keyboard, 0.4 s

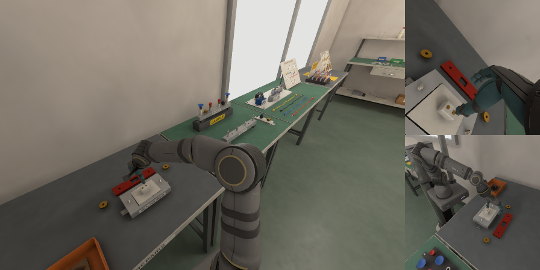R -267 524 445, 0 100 0, -74 0 68, 66, tips 13 0 104, 18 79 106, 3 79 106. Base. Camera 625, 0 58 82, 100 0 0

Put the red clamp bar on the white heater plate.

> a38 f40 w38 e2 z2 middle 0 0 -1
